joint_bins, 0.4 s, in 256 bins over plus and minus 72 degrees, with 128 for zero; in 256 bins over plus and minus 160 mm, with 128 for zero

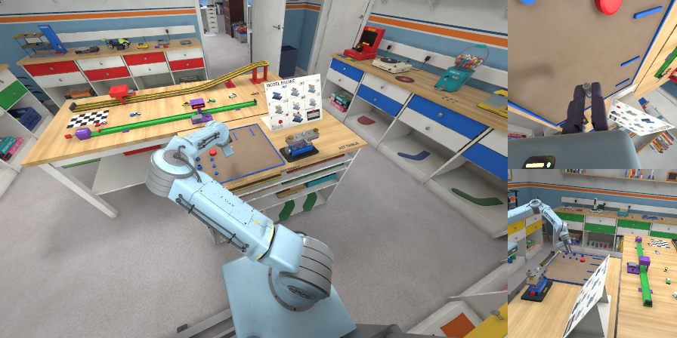R joints -47 66 -68 93 62 45 31, 698 51 109, 46 -23 -86, 89 15 44, 11. Torso joints 470. Base. Camera 13 157 696, 62 -24 -75, -35 -93 0

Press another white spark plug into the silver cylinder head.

145 111 134 147 171 123 103 0 128 128 128 128
